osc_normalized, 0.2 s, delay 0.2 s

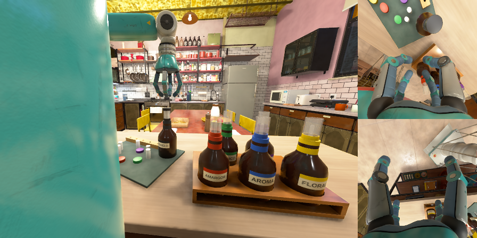R 306 -297 304, 0 0 -100, 0 100 0, 126, tips 0 -73 123, 72 0 123, 0 72 123, -72 0 123. L 322 486 298, 1 1 -100, 63 77 1, 33, tips 0 23 123, 23 0 123, 0 -23 123, -23 0 123. Base. Head 59 12. Camera 124 80 295, 51 84 -20, 86 -52 0

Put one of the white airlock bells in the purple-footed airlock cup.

[0.000, 0.000, 0.000, 0.000, 0.000, 0.000, -1.00, 0.000, 0.000, 0.000, 0.000, 0.000, 0.000, 0.000, 0.000, 0.000, 0.000, 0.000, 0.000, -0.122, 0.205, -0.146, -0.002, 0.003, -0.094, 0.46, 0.000, 0.000, 0.000, 0.000, 0.000, 0.000, 0.000, 0.000, 0.000, 0.000, 0.000, 0.000, 0.000, 0.000, 0.000, 0.000, 0.000]
